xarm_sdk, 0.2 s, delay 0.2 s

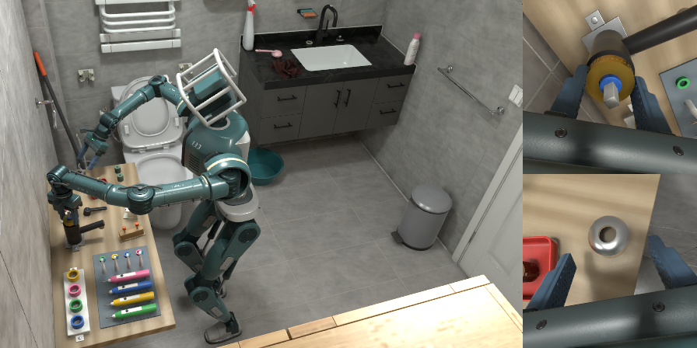R 527 -296 68, 58 26 -77, 41 -91 0, 79. L 604 92 125, -1 1 -100, -75 66 1, 46. Base. Camera 467 1479 1492, -30 -70 -65, -94 33 9
right.set_servo_cartesian([526.7, -296.4, 67.8, 179.7, -39.7, 24.6])
right.set_gripper_position(607)
left.set_servo_cartesian([604.2, 92.2, 124.9, 179.2, 0.1, -131.1])
left.set_gripper_position(358)
base.move(0.0, 0.0, 0.0)

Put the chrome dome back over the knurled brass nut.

right.set_servo_cartesian([526.4, -296.4, 67.5, 179.7, -39.7, 24.6])
left.set_servo_cartesian([601.7, 92.1, 124.8, 179.3, -1.5, -182.7])
left.set_gripper_position(283)
base.move(-0.2, 0.0, 0.0)
